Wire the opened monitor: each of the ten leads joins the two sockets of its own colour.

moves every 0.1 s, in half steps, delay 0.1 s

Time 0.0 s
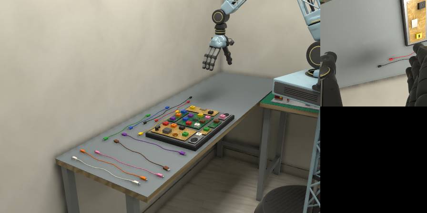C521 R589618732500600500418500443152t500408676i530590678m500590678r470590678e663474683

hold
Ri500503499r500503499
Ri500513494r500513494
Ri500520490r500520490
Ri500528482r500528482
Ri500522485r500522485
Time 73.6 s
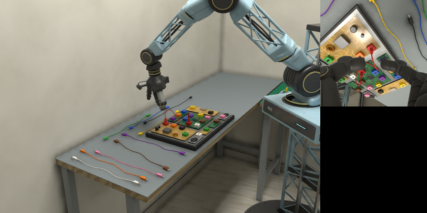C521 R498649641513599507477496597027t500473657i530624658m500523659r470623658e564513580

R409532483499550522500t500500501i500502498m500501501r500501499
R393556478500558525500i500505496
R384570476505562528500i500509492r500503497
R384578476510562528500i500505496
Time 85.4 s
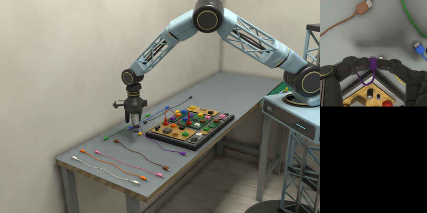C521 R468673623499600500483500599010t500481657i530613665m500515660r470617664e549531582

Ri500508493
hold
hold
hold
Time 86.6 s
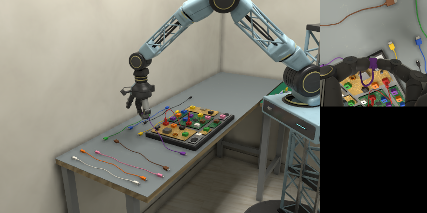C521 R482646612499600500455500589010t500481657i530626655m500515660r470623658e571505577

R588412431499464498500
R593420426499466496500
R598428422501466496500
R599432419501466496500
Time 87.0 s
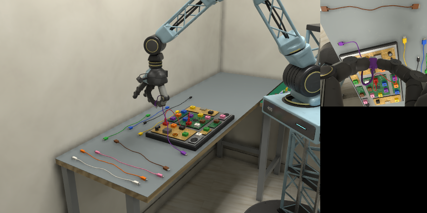C521 R498630600499600500436500577010t500481657i530626655m500515660r470623658e589493575

R596434423499466498500
R588436431499466498500
R570440446499470496500
R548446460499478496500
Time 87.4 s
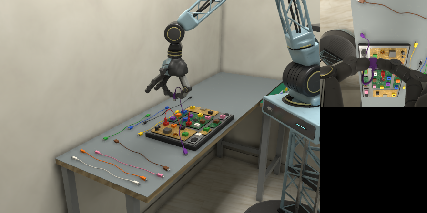C521 R520615582499600500417499556010t500481657i530626655m500515660r470623658e618480577

R524460479499486498500
R508472493499492498500
R502484499
R498494501
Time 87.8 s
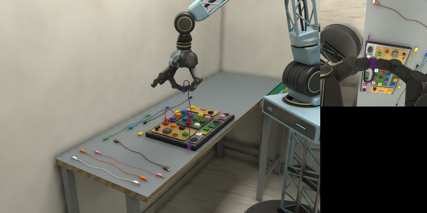C521 R525607579500600500412500548010t500481657i530626655m500515660r470623658e625478578

hold
hold
hold
R501492502
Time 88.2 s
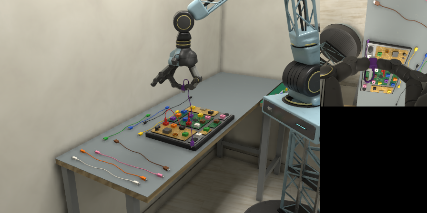C521 R525606579500600500412500548010t500481657i530626655m500515660r470623658e624478578

R502484506500498500500
R503474509500496500500
R503466516500494500500
R507460525502492499500
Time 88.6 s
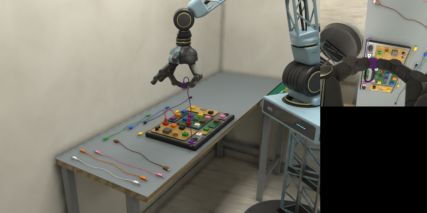C521 R525602580500600500411500546010t500481657i530626655m500515660r470623658e627477580

R509458537502490499500
R511458551500486500500
R513458563500484500500
R518458576500482500500
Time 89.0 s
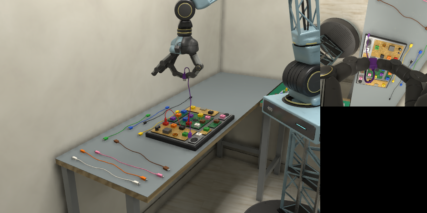C521 R527595587500600500408500540010t500481657i530626655m500515660r470623658e632476582

R519458586500478500500
R523460602502474499500
R526462612502472499500
R530472623502472499500
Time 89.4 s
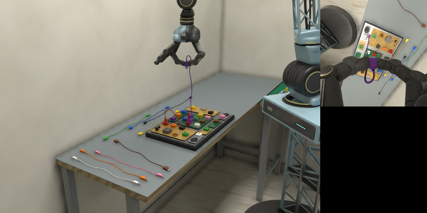C521 R531585608500600500402500522010t500481657i530626655m500515660r470623658e638475587

R530482631502470499500
R529492640502468499500
R530498642501468497500
R532502643502468499500
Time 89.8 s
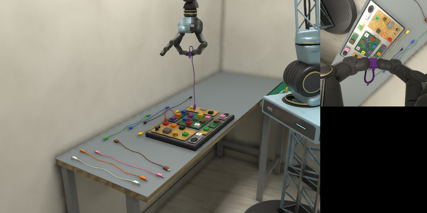C521 R536581633500600500400500502010t500481657i530626655m500515660r470623658e638475589

R532502643502468499500
R535500644502466499500
R532500643502466499500
R532500643502468499500
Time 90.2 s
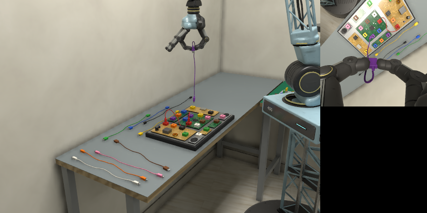C521 R544582667500600499403500475010t500481657i530626655m500515660r470623658e625478596

R532500643504468499500
R532504641504468501500
R531510639503468501500
R532518635502470499500
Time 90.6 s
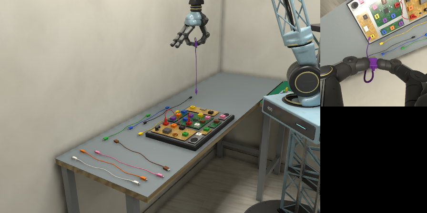C521 R549582694500600500410500455010t500481657i530626655m500515660r470623658e615482604

R530528629502472499500
R526538620502476499500
R524544608503478501500e460542573
R521550590503480501500
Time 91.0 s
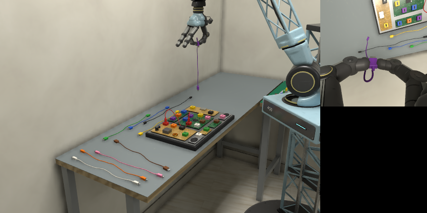C521 R556587722500600499422500438010t500481657i530626655m500515660r470623658e604490621

R516556571503482501500
R511560549503486501500
R505562528502490499500
R497562503
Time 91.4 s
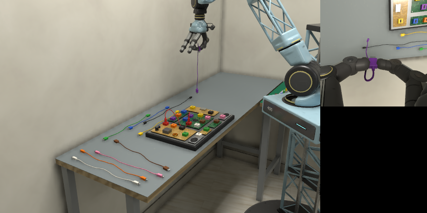C521 R559601739500600499431499427010t500481657i530626655m500515660r470623658e598499636

R492562482503502501500
R491560461503512501500
R487554445503520501500
R482548428500528500500
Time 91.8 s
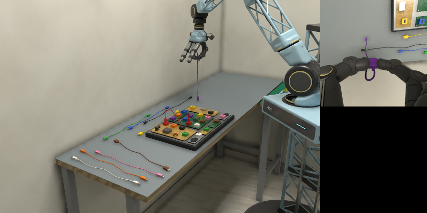C521 R558614734500600500428500431010t500481657i530626655m500515660r470623658e595499633

R478542417500536500500e482486447
R474538405501544502500e482484436
R473536397503552501500
R476534398503558501500
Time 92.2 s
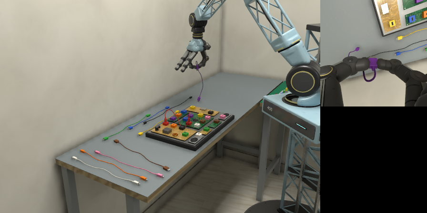C521 R554622718499600501414500450010t500481657i530626655m500515660r470624658e593497624

R474534401505560502500
R476540407507560502500
R476544411507560502500
R478550417507560502500e463510428
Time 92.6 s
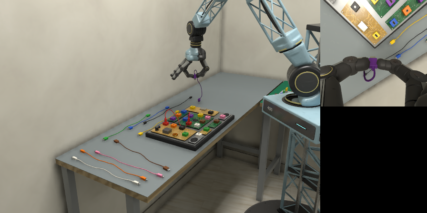C521 R548631695499600506400500497010t500481657i530626655m500515660r470624658e589494605

R478558419508560499500
R480562422508554499500
R480564431510546499500
R487560443509538497500
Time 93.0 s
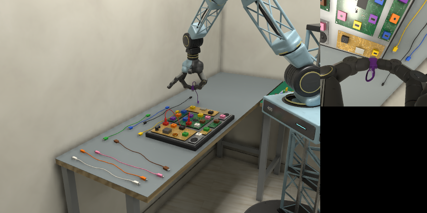C521 R544644679503599512407498538010t500481657i530626655m500515660r470624658e578499590

R485558450507532496500
R488554460505524496500
R492550471506514498500
R495542479504508499500
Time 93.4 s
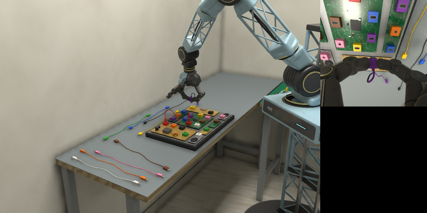C521 R542656669509598517418498557010t500481657i530626655m500515660r470624658e569508581

R496534489
R498526494
R499516498
R500508500
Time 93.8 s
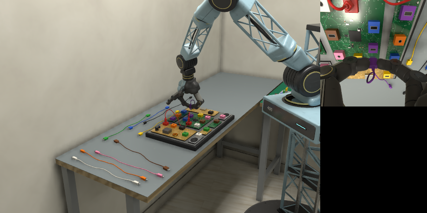C521 R541662667510598518419498559010t500481657i530626655m500515660r470624658e566511580

hold
R500500500
hold
hold
R502504499
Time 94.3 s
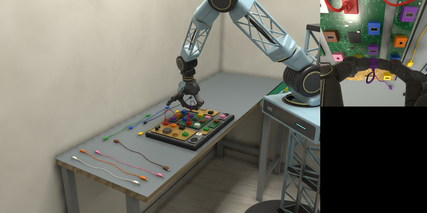C521 R541663667510598518419497559010t500481657i530626655m500515660r470624658e565511581

R504510499e493506498
R503518497501502502500
R503522497
R506520498
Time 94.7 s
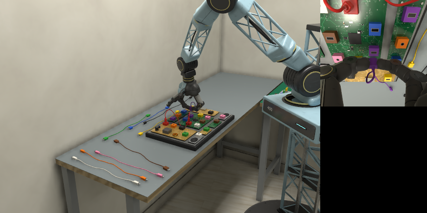C521 R542665666509598518419497559010t500481657i530626655m500515660r470624658e564512581

R504516499
R499510498
R500506500
hold
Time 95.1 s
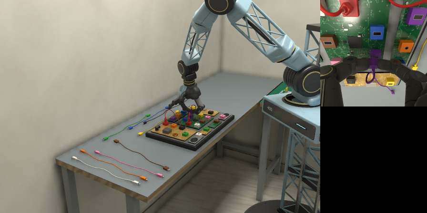C521 R542669666509598518420497559010t500481657i530626655m500515660r470624658e563513582

hold
R499500503
R499498503
R496498506501500502500
R493498504
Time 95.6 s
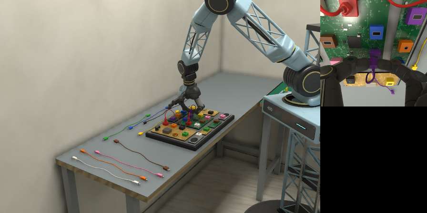C521 R542669666509598518420497559010t500481657i530626655m500515660r470624658e563513583

R495502504
R498508501
R500514500
R500518500
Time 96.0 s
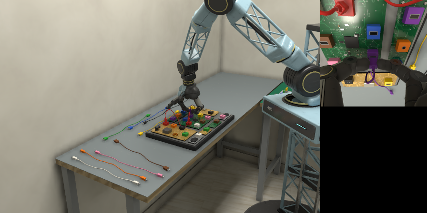C521 R541669667508598518420496559010t500481657i530626655m500515660r470624658e562514584

R502522499
R503524501
hold
hold
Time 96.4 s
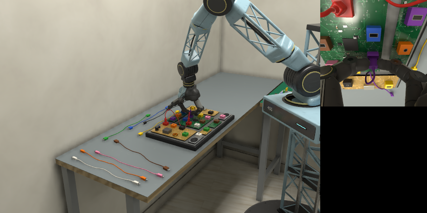C521 R541671667508598518420496559010t500481657i530626655m500515659r470624658e561514585

R500510500t500517491m500472483r500502498
R500504500t500506497m500489495r500501499
Rt500499500m500499500r500501500
R502504499m500500501
R502502499t500499500m500501500r500501499
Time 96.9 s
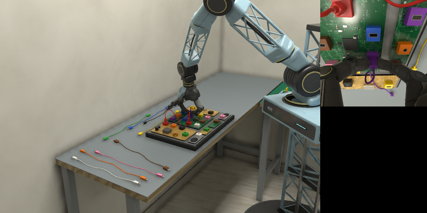C521 R541671667508598518420496559012t500480657i530626655m500516660r470623658e562514585

R500496500
R499486496t500497500m500502499
R496474493498500501500t500493500i500500501m500507499
R492458488494500502500t500488501i500499501m500512500
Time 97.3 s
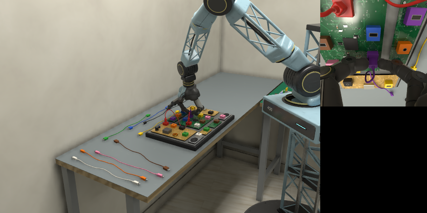C521 R541669667508598518420496559016t500478657i530626655m500518660r470624657e563513584

R489446487492500503500t500492500e531470485
R491442486491500503500t500497501m500505501
R490444484491500503500i500500501
R492456490492500503500m500499500
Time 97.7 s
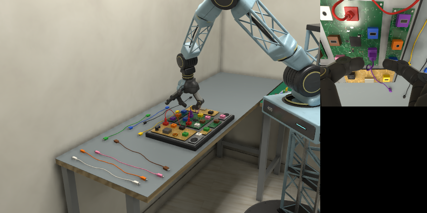C521 R539660664506599513420497559035t500470657i530625656m500528660r470624657e569508582

R494474494494500502500
R497488497
hold
hold
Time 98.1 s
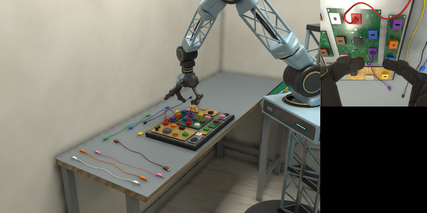C521 R538653662504599509420498560033t500471658i530625657m500527660r470624657e573503582

hold
R501488502500502500500t500501500m500498500
R502476506498506501500t500502499i500499501m500496499
R505468520498520501500t500508496i500495505m500487494r500496503
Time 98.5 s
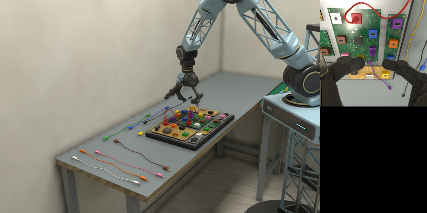C521 R538651662505599509420498560032t500471658i530625657m500527660r470624657e574503582

R510468537498536501500t500500499i500499500m500499500r500500499
R516478554498554501500t500506498i500497503m500491497r500497502e475520508
R522490571499570503500t500498502i500503497m500506503r500503498e458536521
R524504583499582503500
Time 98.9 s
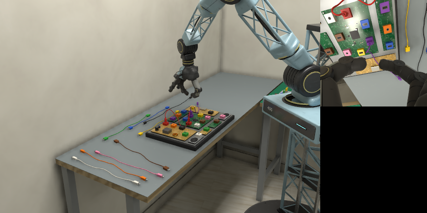C521 R540646671506600506443499582020t500475656i530623659m500519658r470622659e573504583

R526510586497588503500
R528512588497588503500i500504496
R528514588499588504500e451558555
R526514586501588504500i500505496
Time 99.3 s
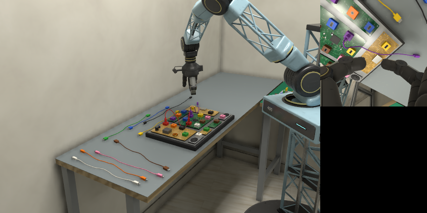C521 R546648692506600500512500599028t500473658i530622660m500525660r470624657e559518595

R526514586501588504500i500505496
R528516588501588504500i500503497
R528524588503588503500i500500499e468564562
R525542585503588503500e467574564
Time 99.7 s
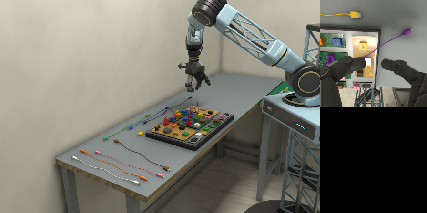C521 R552652710503600498570500571029t500473658i530623658m500525660r470624657e552531608

R524558583503588503500i500503497e469580570
R527574584503586503500i500503497e474584572
R525584578505582502500i500503497e478590571
R520582563504568501500i500503497
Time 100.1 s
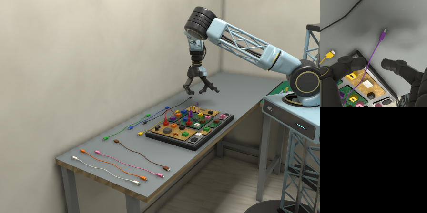C521 R556664726501600498597500522029t500473658i530621660m500525660r470624657e547544620

R514570548504550501500i500503497
R508548529504530501500i500503497
R505528513503514501500
Ri500503497
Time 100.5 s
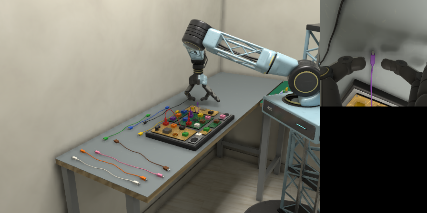C521 R559678735500600500599500489029t500473658i530618663m500525660r470624657e544559631

R500502500i500503497
Ri500503497
hold
R502500499i500505496
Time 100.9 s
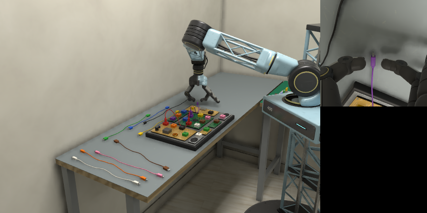C521 R559678735500600500599500489029t500473658i530616664m500525660r470624657e544559632

R501506496
R499514492500496500500
R499522490500494500500i500505496
R501524491500494500500i500504496
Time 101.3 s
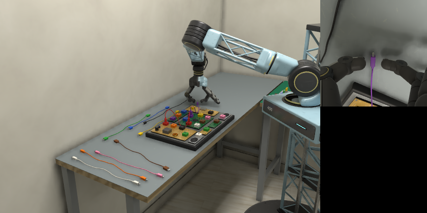C521 R559681734500600500600500491029t500473658i530621660m500525660r470624657e544560631

R500518494e495512498
R499510498i500504496
hold
R500502500i500507494
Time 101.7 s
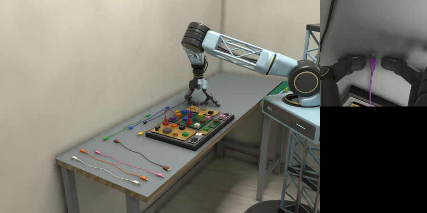C521 R559683733500600500600500493029t500473658i530621660m500525660r470624657e543561631

Ri500507493
Ri500505496m500500501
Rt500502500i500501499m500499500
Rt500505500m500495500
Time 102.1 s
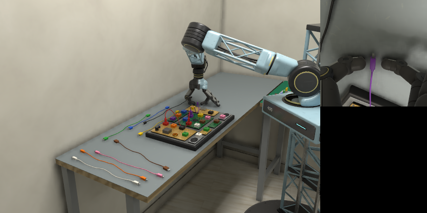C521 R559684733500600500600500493029t500473658i530625657m500525660r470624657e543561631

R500500500
hold
Rt500503500m500496500
Rt500503500m500496500
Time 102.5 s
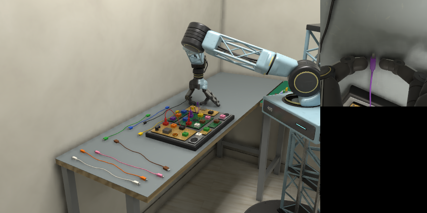C521 R559683733500600500600500493019t500477658i530625657m500520660r470624657e543561631

R500502500m500496500
Rt500504500m500496501
Rt500504500m500496500
R502500499t500504500m500495500
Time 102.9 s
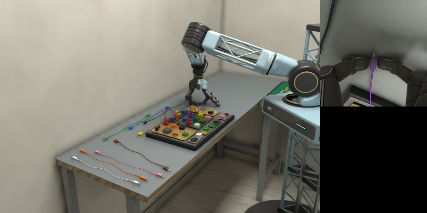C521 R559683733500600500600500493012t500480658i530625657m500516660r470624657e543561631

Rt500504500m500495500
Rt500504500m500495500
R500502500t500500499m500499499
Rt500501498i500496503m500497497r500498502
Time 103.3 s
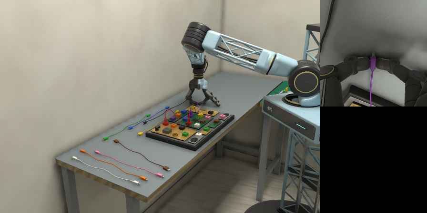C521 R559683733500600500600500493006t500483658i530625657m500513661r470624657e543561631

R500502500t500502498i500493506m500495497r500493506
Ri500493506r500490508
Rt500503499i500492506m500495498r500491507
Ri500492506m500495498r500492506
